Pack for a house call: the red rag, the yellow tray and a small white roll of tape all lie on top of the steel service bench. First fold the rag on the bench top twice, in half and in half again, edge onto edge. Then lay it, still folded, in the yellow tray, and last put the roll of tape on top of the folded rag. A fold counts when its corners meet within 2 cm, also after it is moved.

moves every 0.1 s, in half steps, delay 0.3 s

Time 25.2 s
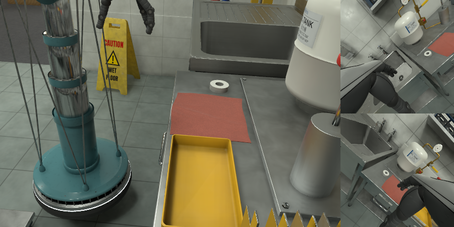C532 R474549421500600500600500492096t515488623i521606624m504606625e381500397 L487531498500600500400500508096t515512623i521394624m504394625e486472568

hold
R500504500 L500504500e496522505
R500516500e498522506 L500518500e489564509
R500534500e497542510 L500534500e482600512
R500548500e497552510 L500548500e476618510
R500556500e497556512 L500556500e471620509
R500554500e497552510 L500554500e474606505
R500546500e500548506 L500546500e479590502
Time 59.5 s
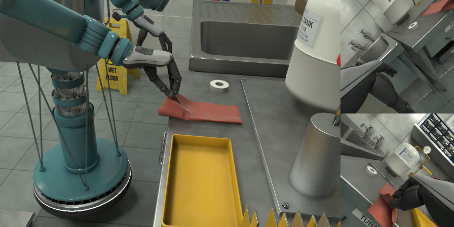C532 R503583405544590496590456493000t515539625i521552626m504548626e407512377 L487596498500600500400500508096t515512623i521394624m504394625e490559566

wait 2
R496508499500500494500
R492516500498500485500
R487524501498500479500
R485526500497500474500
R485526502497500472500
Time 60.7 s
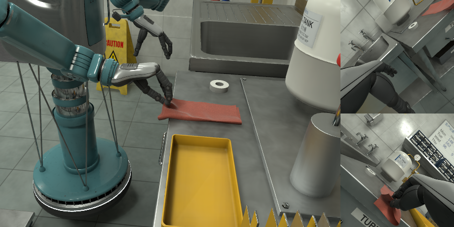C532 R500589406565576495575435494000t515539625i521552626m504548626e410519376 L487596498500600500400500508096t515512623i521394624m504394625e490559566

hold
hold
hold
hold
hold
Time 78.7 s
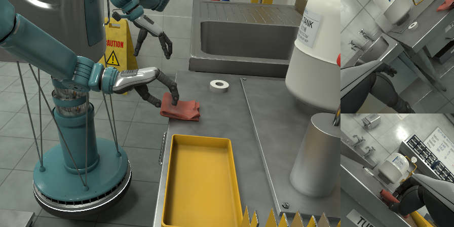C532 R502591404570571494571430494013t515533625i521562625m504560625e412522376 L487596498500600500400500508096t515512623i521394624m504394625e490559566

R494504498t500505500i500495500m500495500
Rt500506500i500495500m500495500
R496500499t500507499i500494499m500494499
R500496500t500503499i500493499m500494499
R506480500501500504500i500492498
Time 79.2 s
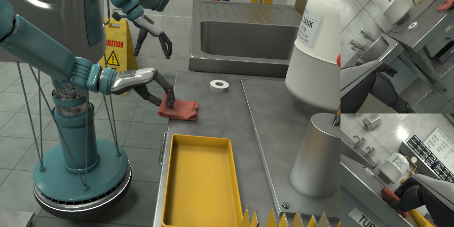C532 R501591404570571494571430494001t515539625i521556626m504553626e412522376 L487596498500600500400500508096t515512623i521394624m504394625e490559566

R513464499501500511500t500508498i499495499m500496498
R515452500500500515500t500514496i499494497m500496497
R517446498500500516500t501518495i499492497m500495497
R519444497502500517500t501518495
R519446499504500516500m501494497
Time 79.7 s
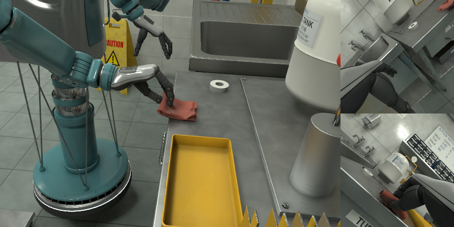C532 R501588404568574495573432494000t515536626i522552626m504550627e411518376 L487596498500600500400500508096t515512623i521394624m504394625e490559566

R517456498503506513500
R515466498503512511500i498490496
R518474497503522511500
R518476495505530514500
R518478495506534516500
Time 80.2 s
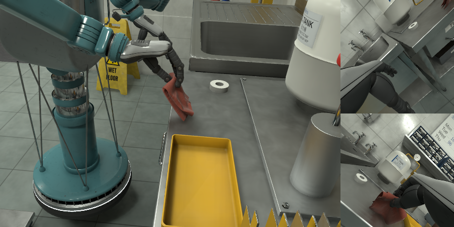C532 R505575404556582495582443492000t516539626i522554627m504550627e408507378 L487596498500600500400500508096t515512623i521394624m504394625e490559566

R519478493506536516500
R520482489504536516500
R521488485505536514500
R519492484507536512500
R514496485508538508500
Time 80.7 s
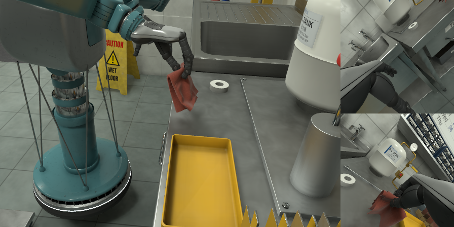C532 R509569402545588486584453472000t516540626i521554626m504551627e412512377 L487596498500600500400500508096t515512623i521394624m504394625e490559566

R512498487507538506500e555570513
R511500484505538504500
R511502482505538504500
R511504482505538504500
R512506480505538504500
